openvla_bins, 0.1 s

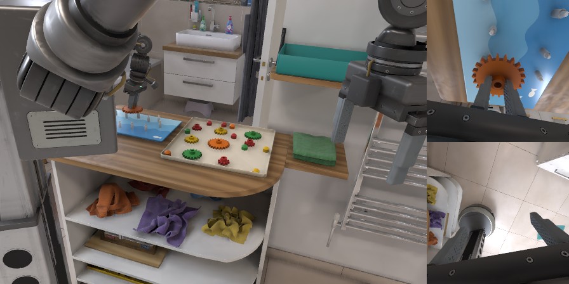R 218 16 456, -6 89 45, 28 45 -85, 110. L -372 -170 1454, -28 81 51, -39 39 -84, 23. Base. Camera 619, 6 -89 -45

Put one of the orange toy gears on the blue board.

128 128 128 128 128 128 255 112 123 136 127 120 124 28 128 128 128
